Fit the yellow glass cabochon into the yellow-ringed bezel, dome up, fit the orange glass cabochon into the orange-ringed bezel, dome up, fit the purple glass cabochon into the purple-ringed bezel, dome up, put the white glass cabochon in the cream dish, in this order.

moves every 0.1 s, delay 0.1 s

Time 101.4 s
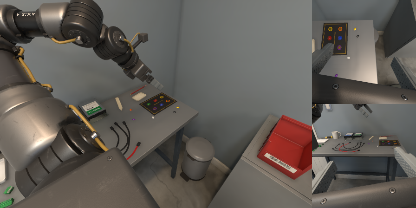C538 R593573275423507564562485577110e626589172 L492566376553573543550513415110e394513340

hold
R500498500 L500498500
R500493500e500493500 L500493500e500493500
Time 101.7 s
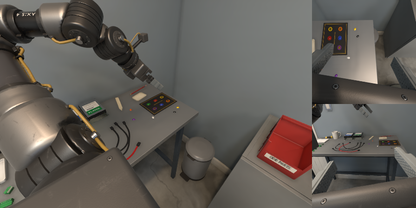C538 R593573275423507564562485577110e626589172 L492565376553573543550513415110e394512340

R500486500e500485500 L500486500e500486500
R500479499e500480500 L500479500e500480500
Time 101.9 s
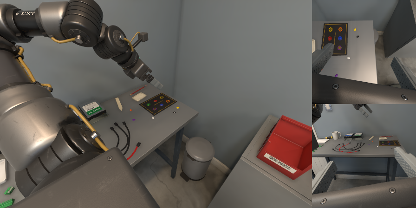C538 R593572275423507564562485577110e626588172 L492565376553573543550513415110e394512340

R500475499e501478501 L500475499e500477498
R500474500e501478501 L500475499e500476498
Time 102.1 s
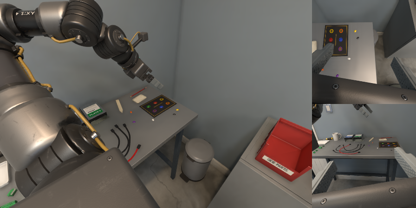C538 R593571275423507564562485577110e626588172 L492564376553573543550513415110e394512339

R500477500e500478500 L500477500e500478499
R500480500e500479500 L500479500e500479500
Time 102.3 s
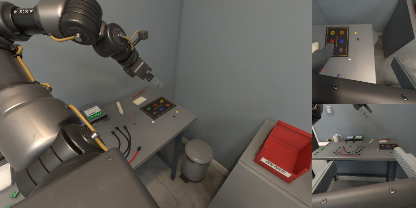C538 R593571275423507564562485577110e627588172 L492564376553573543550514415110e394511339

R500480500e500479500 L500480500e500480500
R500481500e500481500 L499481500e500481501
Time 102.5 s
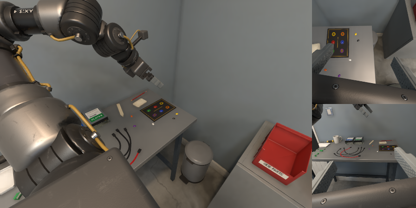C538 R593571275423507564562485577110e627588172 L492564376553573543550514415110e394511339

R500479500e500479500 L500479500e500479500
R500479500e500479500 L500479500e500479500
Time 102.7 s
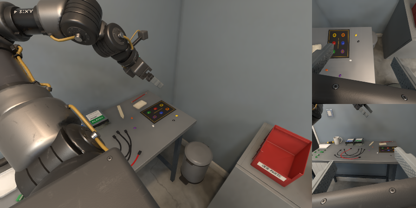C538 R593571275423507564562485577110e627588172 L492564376553573543550513415110e394511339

R500480500e500480500 L500480500e500480500
R500480500e500480500 L500481500e500481501
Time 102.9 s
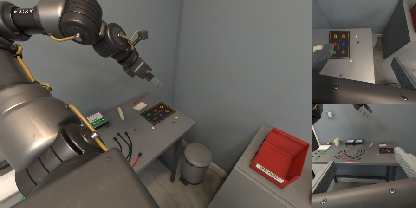C538 R593571275423507564562485577110e627588172 L492564376553573543550513415110e394511339

R500480500e500480500 L500480500e500480500
R500480500e500480500 L500480500e500480500
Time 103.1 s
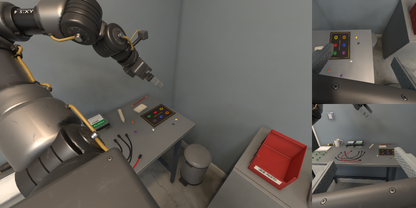C538 R593571275423507564562485577110e627588172 L492564376553573543550513415110e394511339

R500484499e499482499 L500484500e500483502
R500490499e499486498 L500490500e500488503
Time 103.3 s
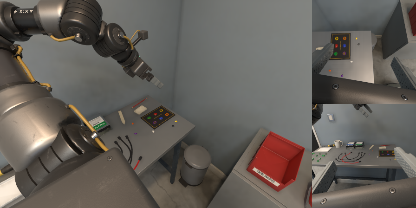C538 R593571275423507564562485577110e626588172 L492564376553573543550513415110e394512339

hold
hold
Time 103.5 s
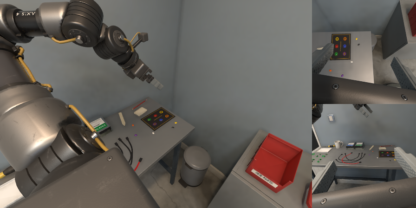C538 R594573275423507564562485577110e626589172 L492566376553573543550514415110e394513340

L500500500
hold
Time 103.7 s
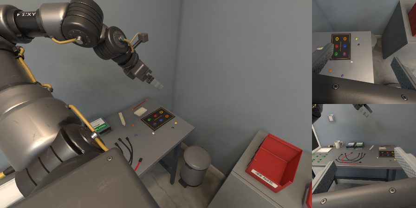C538 R594573275423507564562485577110e626588171 L492566376553573543550513415110e394513340

hold
L502504502500500500460
L504510505500500499460
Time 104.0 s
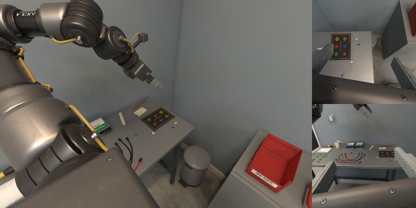C538 R593573275423507564562485577110e626588172 L492566376553573543550514415110e394513340

R500500501 L508521510500500498460
L512529516500500498460
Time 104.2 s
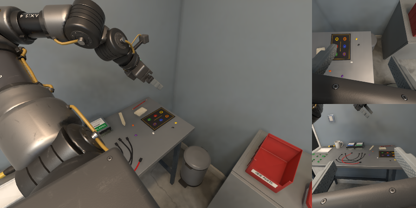C538 R593573275423507564562485577110e626588172 L493567377553573543550513414092e395514342

L516538520499500498460
L518544523499500497460
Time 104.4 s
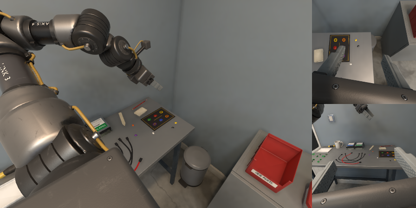C538 R593573275423507564562485577110e626588172 L496575381555572542550512414056e398523350

L518546523500500497474
L518546523500500497500
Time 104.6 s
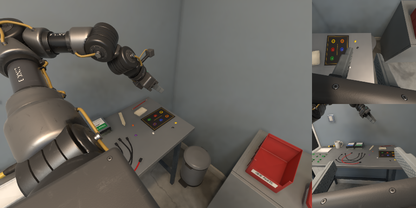C538 R593573275423507564562485577110e626588172 L499582385556572542550511414034e399528353

L518546523500500496500
L518546524
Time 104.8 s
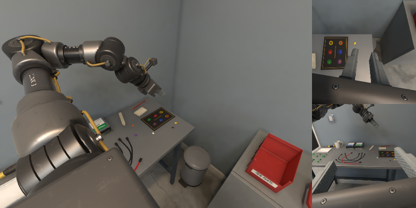C538 R593573275423507564562485577110e626588172 L504595391558570541550509414023e403545359

L519545523500500497500
R500500500 L519547523500499496500
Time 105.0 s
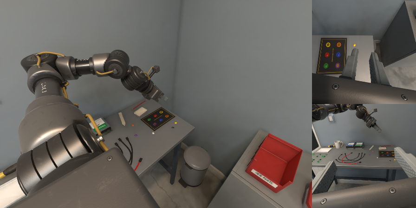C538 R593573275423507564562485577110e626588172 L508604396560569541550508414023e406563362

L518546523501499497500
L518545521501500497500
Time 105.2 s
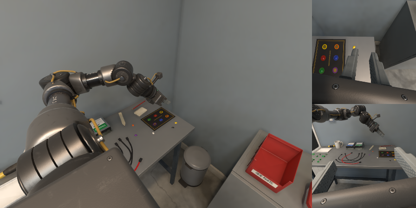C538 R593573275423507564562485577110e626588171 L512614401561568541551506414023e409575361

L519546522500500497500
L518546522500500497500
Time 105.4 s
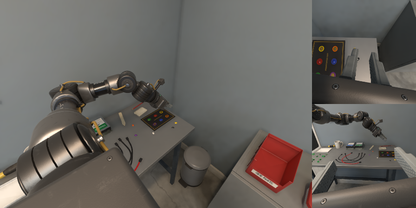C538 R593573275423507564562485577110e626588172 L515624405562567541551505414023e413585361

L518547523500500497500
L518546522500500496500
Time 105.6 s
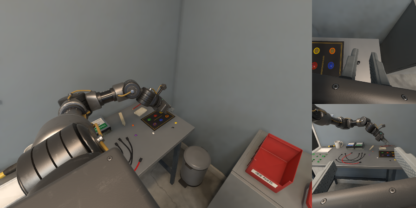C538 R593573275423507564562485577110e626588172 L518632409563566541551504414023e415590360

L518547522
L517545521501500497500
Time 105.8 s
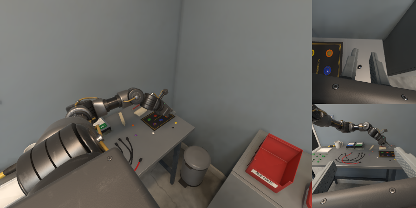C538 R593573275423507564562485577110e626588171 L523644414565564540551502414023e423601358

L515543519501499497500
L513539516500499497500
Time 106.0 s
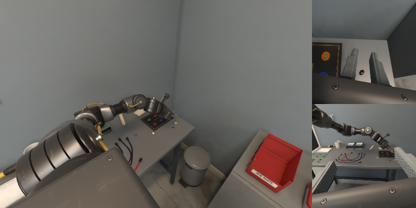C538 R593573275423507564562485577110e626588172 L526652418566563540551502414023e426604357

L510532513
L507526510501500499500
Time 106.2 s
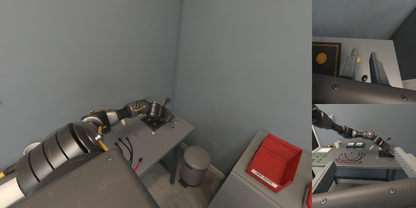C538 R593573275423507564562485577110e626588172 L529662422567562540551500414023e434610356

L504516506501500499500
L502510502
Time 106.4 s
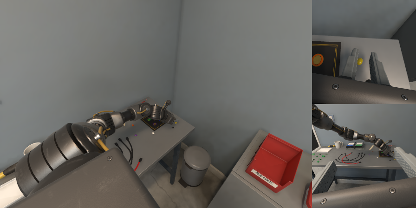C538 R593573275423507564562485577110e626588171 L530668423568562540551500414023e437612355

L500504502
hold
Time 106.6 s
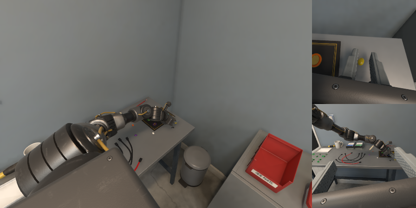C538 R593573275423507564562485577110e626588172 L530669424568561540551500414023e438612355

hold
hold
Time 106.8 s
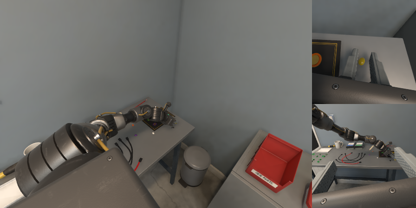C538 R593573275423507564562485577110e626588172 L530669424568561540551500414023e438612355

L501503500500498500496
L502506501500496500500
L501508501
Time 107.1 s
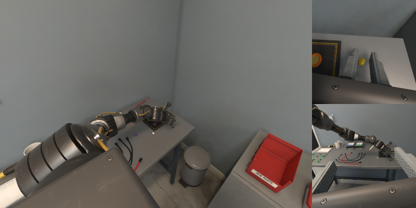C538 R593573275423507564562485577110e626588172 L531670424567561541552500415019e439613355

L500507501
L500506500
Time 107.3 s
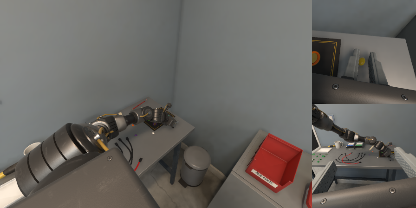C538 R593573275423507564562485577110e626588172 L531671425567561543554500416019e439614354

L500505500
L500503500
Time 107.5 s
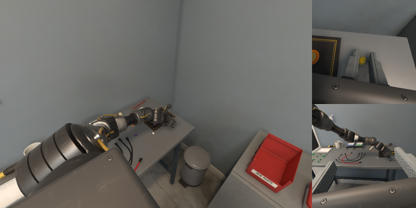C538 R593573275423507564562485577110e626588172 L531673425567561543554500416019e440614354

L500502499
L501502500
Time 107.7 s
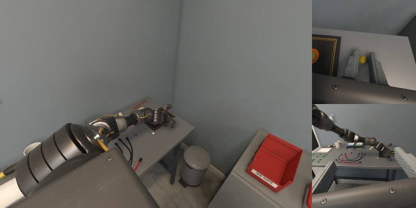C538 R593573275423507564562485577110e626588172 L531673425567561543554500416019e440614354

hold
hold
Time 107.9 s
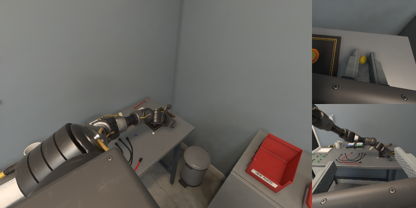C538 R593573275423507564562485577110e626588172 L531673425567561543554500416019e440614354

hold
L500501500500500500497
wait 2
L501501500
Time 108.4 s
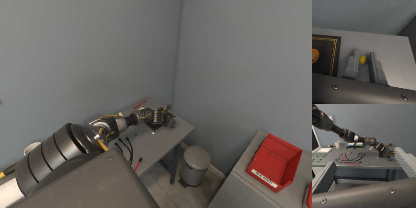C538 R593573275423507564562485577110e626588172 L531673425567561543554500416016e440614354

L501501500500500500497
hold
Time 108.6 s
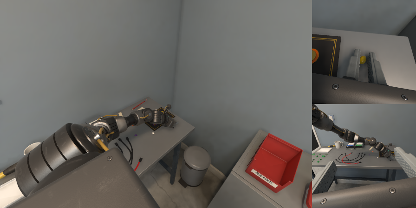C538 R593573275423507564562485577110e626588172 L531673425567561543554500416013e440614354

L500501500500500500497
hold
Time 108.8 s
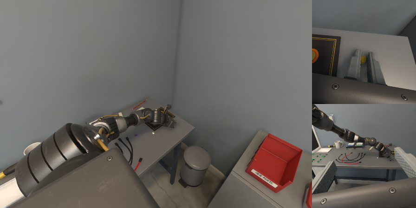C538 R593573275423507564562485577110e626588172 L531673425567561543554500416013e440614354

hold
L500501500499500501496
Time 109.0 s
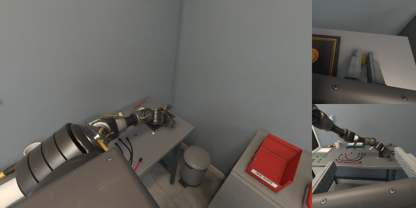C538 R593573275423507564562485577110e626588172 L531673425567560543554500416012e440615354

L500501500499500501509
L500501500500500500500
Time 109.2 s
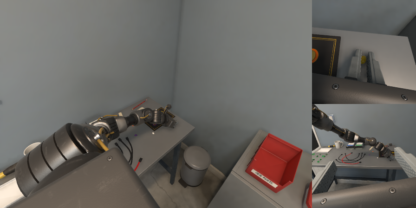C538 R593573275423507564562485577110e626588172 L531673425566561543554500416012e440614354

hold
hold
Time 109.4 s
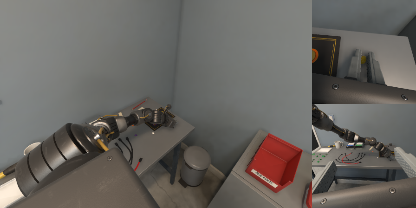C538 R593573275423507564562485577110e626588172 L531673424567561543554500416012e440614354

hold
L498496503
L495490506500498500500
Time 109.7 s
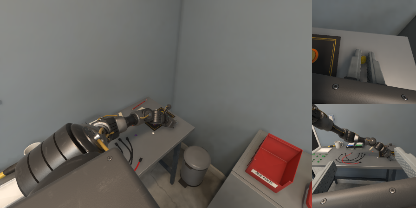C538 R593573275423507564562485577110e626588172 L531673424567561543554500416013e440614354

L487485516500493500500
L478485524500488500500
